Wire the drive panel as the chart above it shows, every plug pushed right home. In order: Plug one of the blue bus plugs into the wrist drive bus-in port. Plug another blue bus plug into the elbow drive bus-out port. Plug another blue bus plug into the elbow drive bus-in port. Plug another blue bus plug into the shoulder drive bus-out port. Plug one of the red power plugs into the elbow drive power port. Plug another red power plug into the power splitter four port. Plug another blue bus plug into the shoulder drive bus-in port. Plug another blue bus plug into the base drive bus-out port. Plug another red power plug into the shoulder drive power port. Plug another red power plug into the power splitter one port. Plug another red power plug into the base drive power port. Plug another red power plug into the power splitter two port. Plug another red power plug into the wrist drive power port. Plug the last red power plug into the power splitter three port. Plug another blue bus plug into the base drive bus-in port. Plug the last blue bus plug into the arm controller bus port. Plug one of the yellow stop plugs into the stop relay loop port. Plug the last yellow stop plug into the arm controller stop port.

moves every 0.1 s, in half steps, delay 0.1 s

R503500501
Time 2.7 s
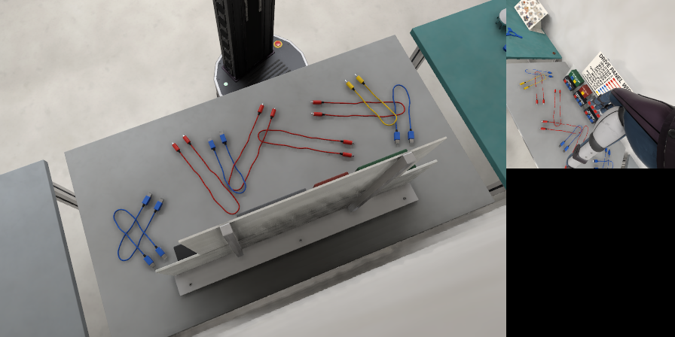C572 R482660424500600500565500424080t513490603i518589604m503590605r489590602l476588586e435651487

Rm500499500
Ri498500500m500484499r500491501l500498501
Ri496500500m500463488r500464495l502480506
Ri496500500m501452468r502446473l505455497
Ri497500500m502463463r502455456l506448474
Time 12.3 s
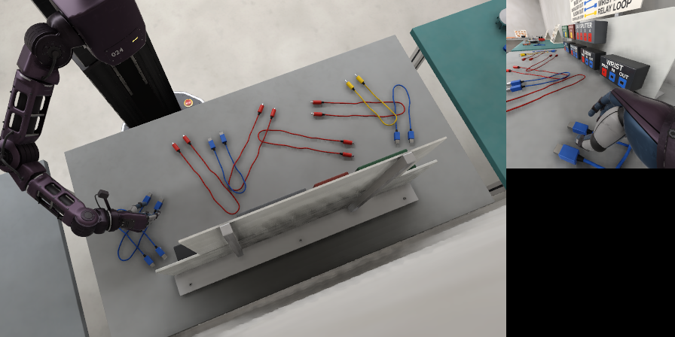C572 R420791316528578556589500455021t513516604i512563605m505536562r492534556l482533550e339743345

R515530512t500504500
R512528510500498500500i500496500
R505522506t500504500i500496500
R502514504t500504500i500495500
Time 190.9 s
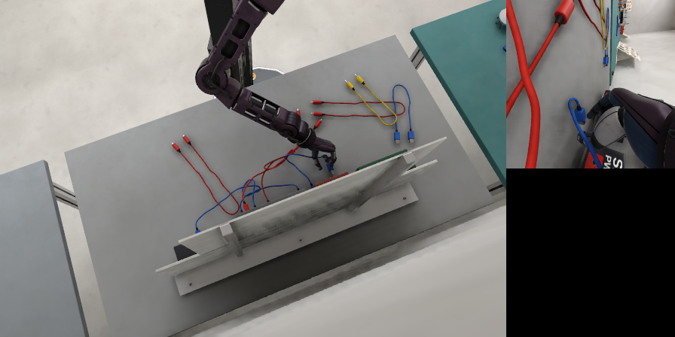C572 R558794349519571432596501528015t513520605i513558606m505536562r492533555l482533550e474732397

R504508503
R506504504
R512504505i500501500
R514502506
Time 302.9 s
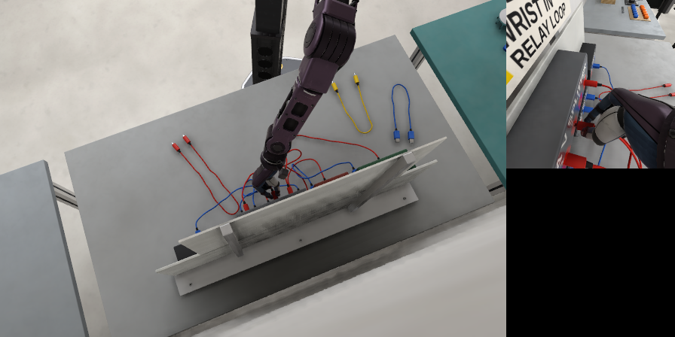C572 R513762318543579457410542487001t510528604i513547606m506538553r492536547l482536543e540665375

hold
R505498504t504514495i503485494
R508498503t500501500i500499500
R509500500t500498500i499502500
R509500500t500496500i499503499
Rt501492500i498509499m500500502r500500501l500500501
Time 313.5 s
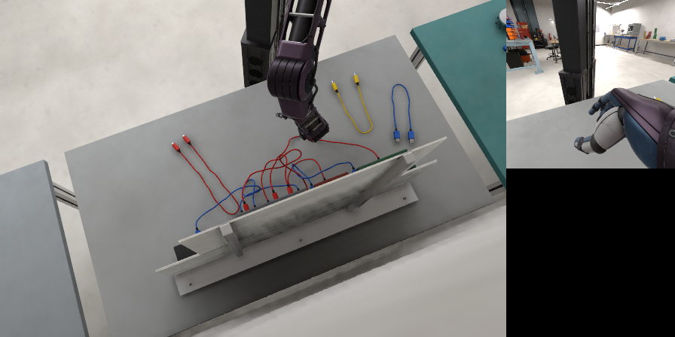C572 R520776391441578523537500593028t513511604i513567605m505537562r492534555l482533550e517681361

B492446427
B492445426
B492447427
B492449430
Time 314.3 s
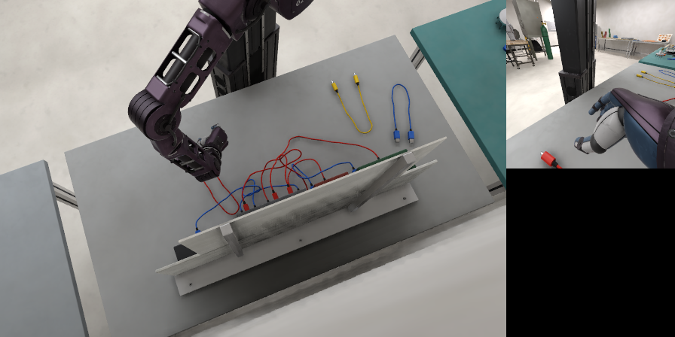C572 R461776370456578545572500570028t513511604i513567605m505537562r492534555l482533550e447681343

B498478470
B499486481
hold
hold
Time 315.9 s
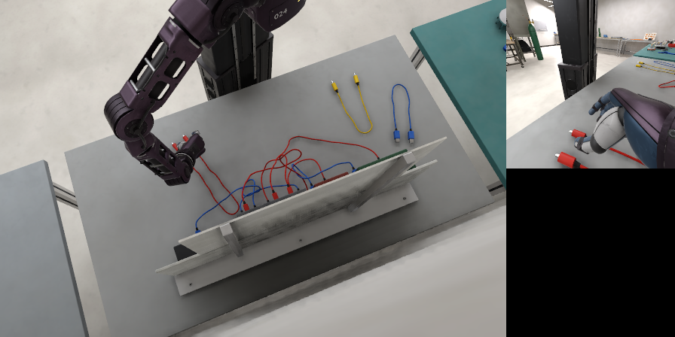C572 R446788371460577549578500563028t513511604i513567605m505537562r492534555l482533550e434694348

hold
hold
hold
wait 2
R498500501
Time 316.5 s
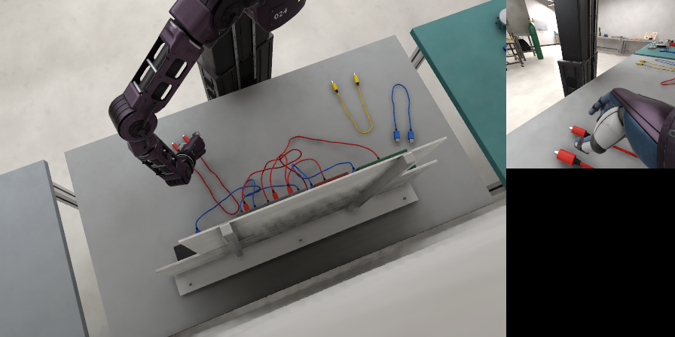C572 R446789371460578549577500563028t513511604i513567605m505537562r492534555l482533550e434694348

hold
hold
hold
R500510509500502500500t500505500i500495500
R497522515
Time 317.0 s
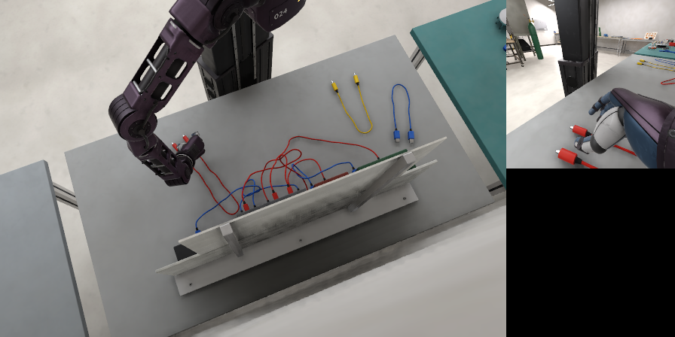C572 R445789371460578549578500563028t513511604i513567605m505537562r492534555l482533550e434694348

R496530518500502500500t500505500i500495500
R495530516500502500500t500504500i500494500
R497530513t500504500i500494500
R500526509t500504500i500494500
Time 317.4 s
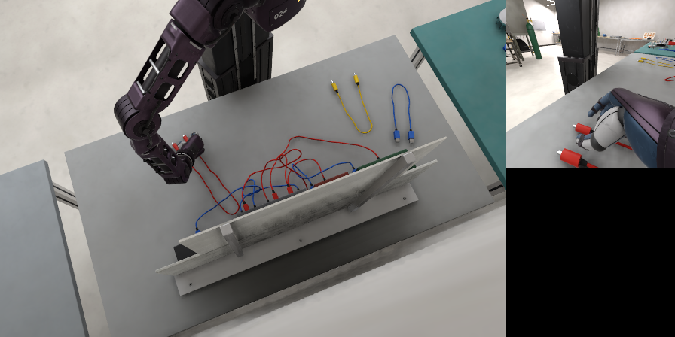C572 R444795374461578550579500562019t513517604i513561606m505537562r492534555l482533550e436700351

R502520504500500500500t500504500i500494500
R503512501t500504500i500494500
Rt500504500i501494500
Rt499505500i500493500
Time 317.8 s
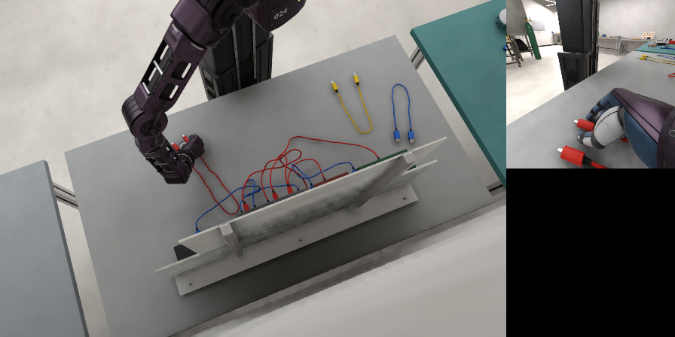C572 R444798375461577550579499562012t514521605i513555606m505537562r492534555l482533550e438703353

Rt499505500i500493500
Rt499505500i500493500
Rt499505500i501492499
Rt499502499
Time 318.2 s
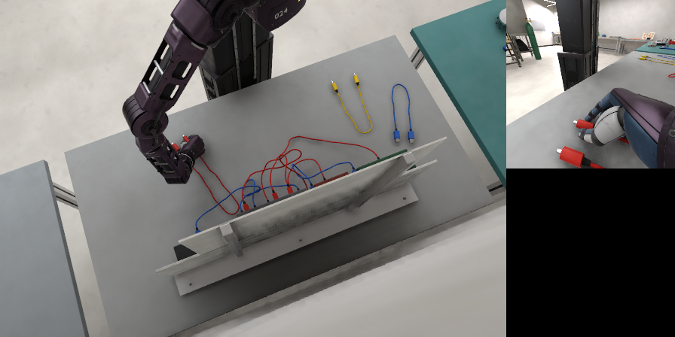C572 R444798375461577550579499562005t513525605i513550607m505537562r492534555l482533550e438703353

Rt500510497i502487495m500500499r500500499l501500499
Rt501519493i504479490m500500497r500500497l501500498
Rt502525490i505474487
Ri505476488m500500497l501500498
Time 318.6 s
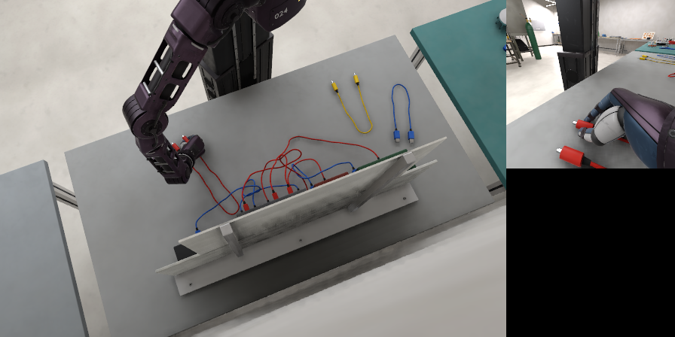C572 R444799375461578550579500562003t514526605i513546606m505537561r492534554l482533549e438703353

Rt501524490m500500497r500500498l500500498
R500490500t501527488i505474486r500500498
R499468498t502527488m500500497r500500498l500500498
R490444489500488500500t502524490i505476488r500500498
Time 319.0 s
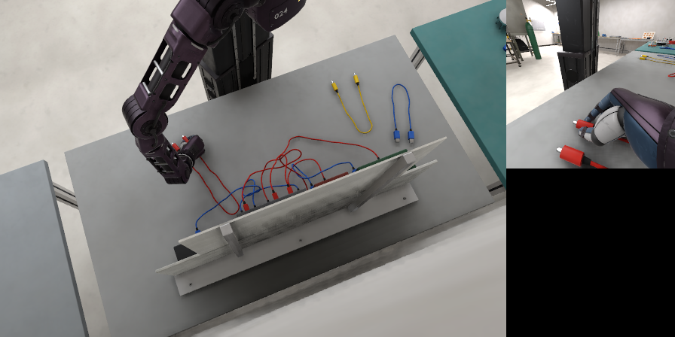C572 R444797375461578550579500562002t513527604i514546606m505537557r492533551l482533547e436701352

R476428474500464500500t503515495i503484493m500500498r500500498l500501498
R461432459500442500500t503518493i503482492m500500498r500500498
R451446448500430500500t504521492i504479491m500500498r500501498l500501498
R447464449500428500500t504524490i505477489m500500498
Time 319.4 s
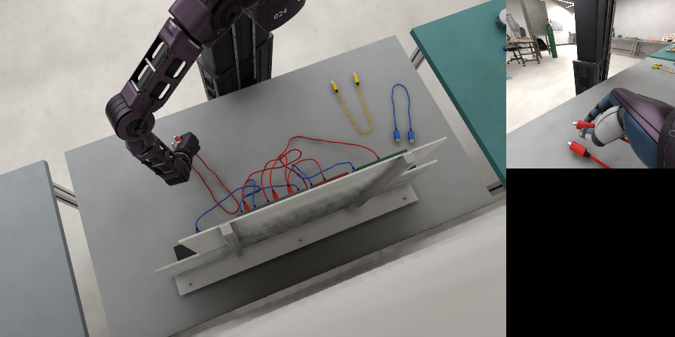C572 R438785369450578537559500581003t512526604i513546606m505537555r492533549l482534545e433689345

R445474449500426500500t504526489i505475487m500501498
R453484457500426500500t505527488i506474486r500501499l500501499
R465490466501432502500
R478496480501442502500i505474486e509500491
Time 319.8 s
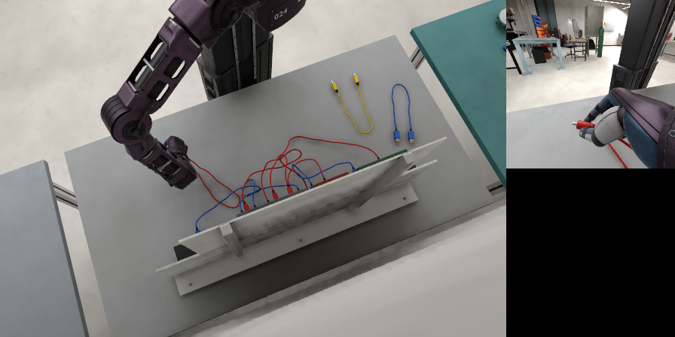C572 R427780358439579508513500599003t512526604i514546606m505538553r492535548l482535543e433686343

R489498492500452500500
R497498499500468500500t504524491i505477489r499501499
R501498502498484501500t503516495i502485494
Rt503514496i502488495
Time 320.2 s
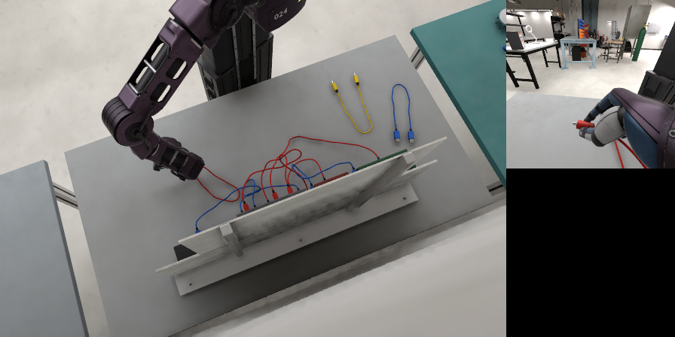C572 R424780356439578491486500599003t513526604i514546606m505538553r492535547l482535543e434686342

Rr500501500
hold
hold
hold
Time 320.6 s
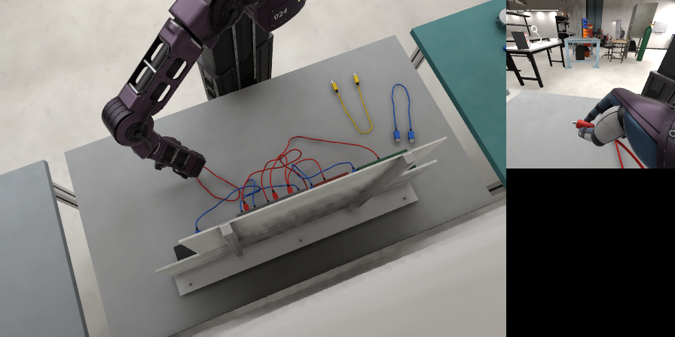C572 R424780356439578489484501599004t514526605i514547606m505538553r491536547l482535543e434686342

hold
R501500502
hold
R501498502
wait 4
B499500503
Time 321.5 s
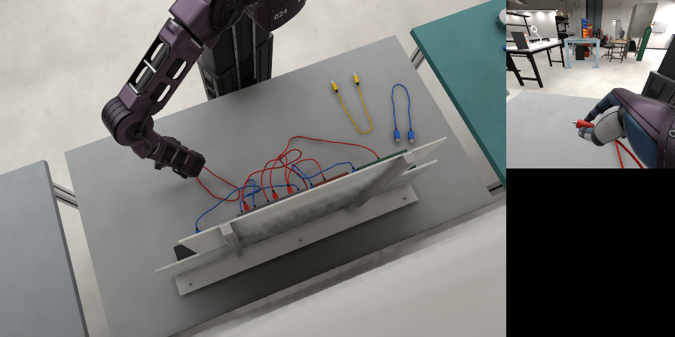C572 R424780356439578490484501599004t514526605i514547606m505538553r491536547l482535543e434686342

B496500511
B493500523
B489500536
B485500547
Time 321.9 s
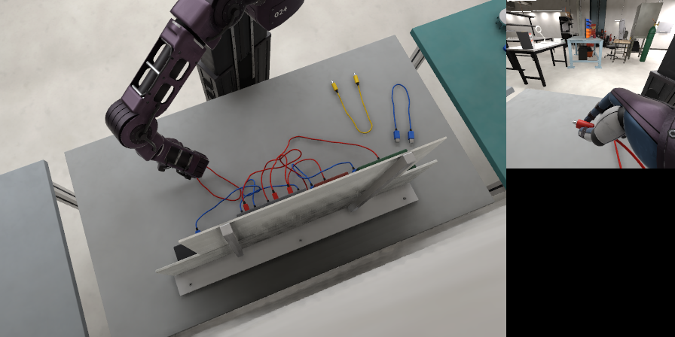C572 R427780354439578487479500598004t514526605i514547606m505538553r491536547l482535543e436686341

B482500556
B479499565
B477499571
B476499575
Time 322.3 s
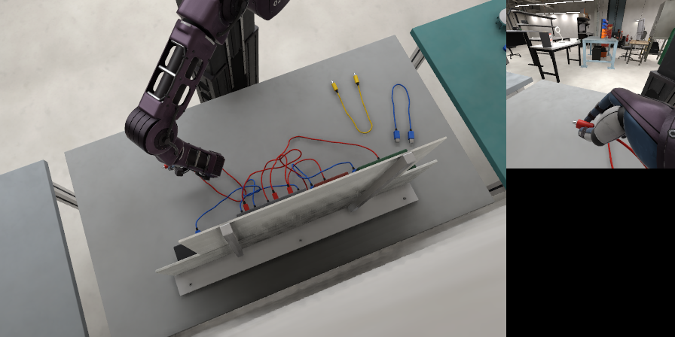C572 R438780347443578475460500592004t514526605i514547606m505538553r491536547l482535543e451686336

R501500502 B476499578
B476499577
B477499574
B478499570
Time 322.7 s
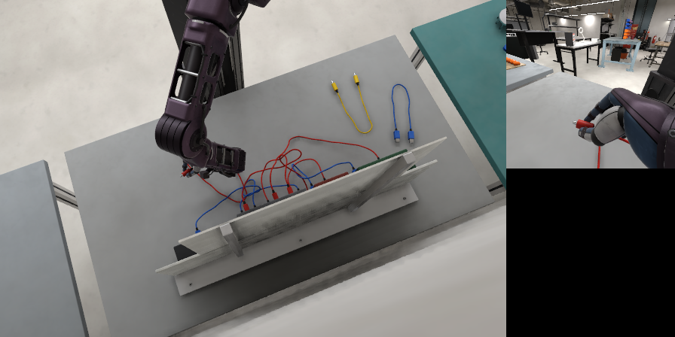C572 R452780341450578462440500580004t514526605i514547606m505538553r491536547l482535543e467686333

B479499564
B482499556
B485500547
Rt503514496 B489500535
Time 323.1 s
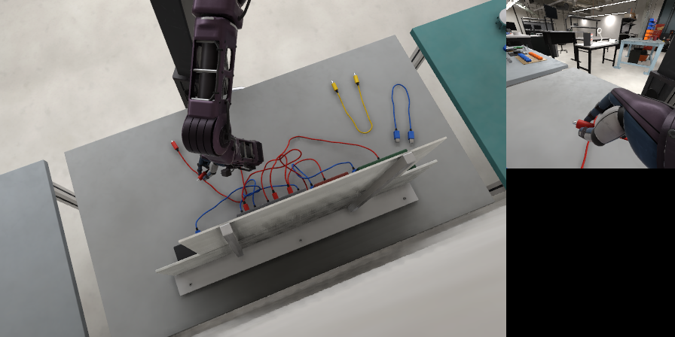C572 R463780339458578454427501568004t514526605i514547606m505538553r491536547l482535543e479686334

B493500523
B497500511
hold
hold
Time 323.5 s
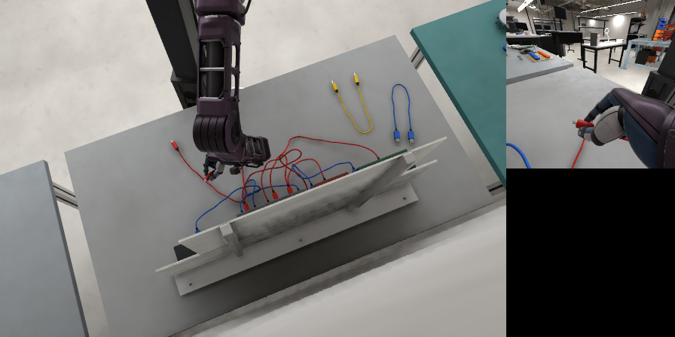C572 R466780339460578452424501565004t514526605i514547606m505538553r491536547l482535543e482686335

hold
R500498500500484500500t502514495i501488496
R497498495500466500500
R493496481500448500500
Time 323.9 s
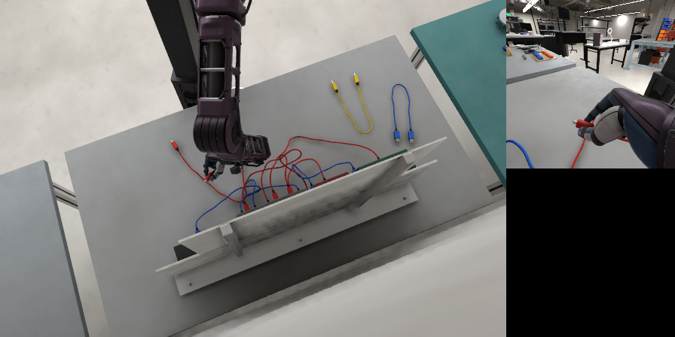C572 R466780338465578449418500557003t515527604i513548606m505538553r491536547l482535543e482687335

R489496465500438500500
R486496446500432500500t501511496i502486495
R485498431500428500500t501513496i503484494
R486504420500428500500t501516495i503482493
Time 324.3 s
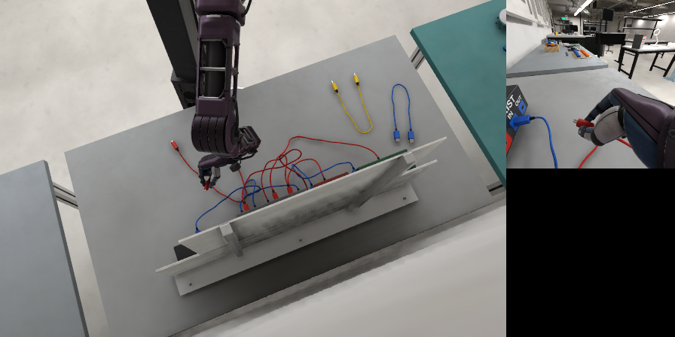C572 R464780328491578439401500515003t515527604i513548606m505538552r491536547l482535543e480685335

R489512413498428501500t502519493i504480491
R493524416498434501500t502521492i504478490
R498536425500444500500t502523491i505476489
R501540445500466500500t502524490i505476488
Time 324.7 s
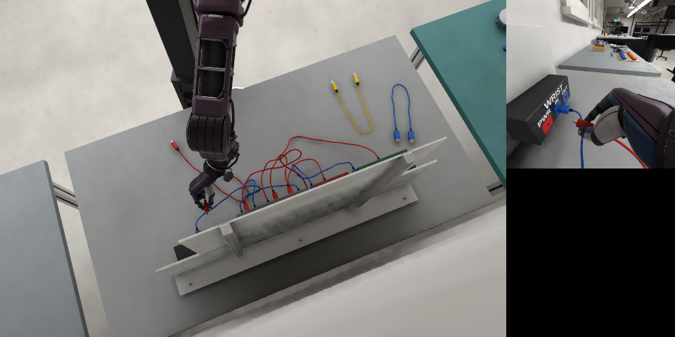C572 R463784311518578440404500471003t515527604i513547606m505538552r491536547l482535543e477687336

R505536466
R506522486
R504508495500500500500
R503500501t501520492i504479491
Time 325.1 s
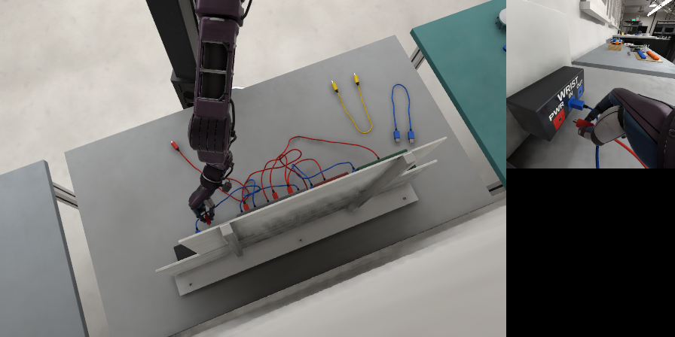C572 R463790307522578442406500465002t515527604i513547606m505538552r491536547l482535543e478691338

Rt500513496i503486495
Rt499511497i502488496
hold
hold
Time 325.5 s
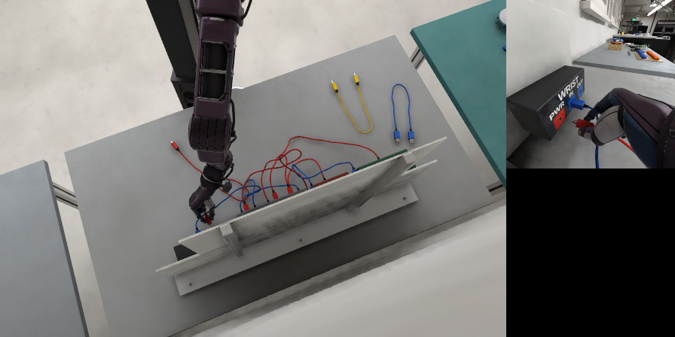C572 R463789307522578442406500465003t514526605i514548606m505538552r491536547l482535543e478691338

R503498501t502512496
hold
hold
hold
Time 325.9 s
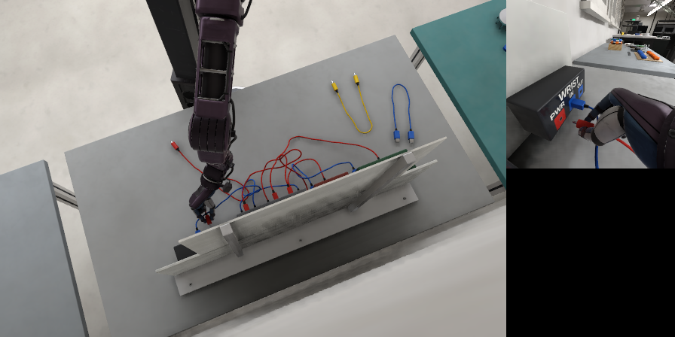C572 R464789307522578442406500465003t514527604i513548606m505538552r491536547l482535543e478691338

hold
R506500495
R511500486
R513500482
R511500483
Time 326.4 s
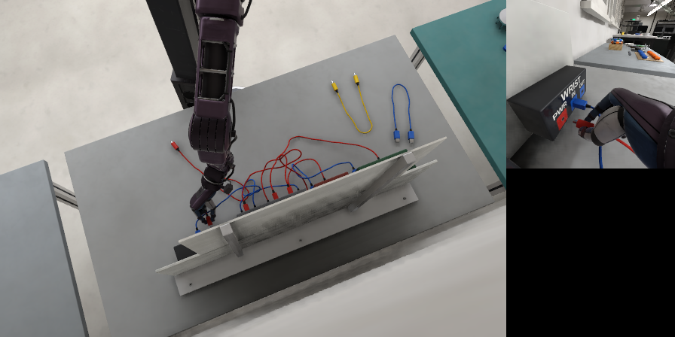C572 R465790305522578442406500465003t514527604i513548606m505538552r491536547l482535543e478691338

R509500487501500502500
R507498492
R504498495
R504498495
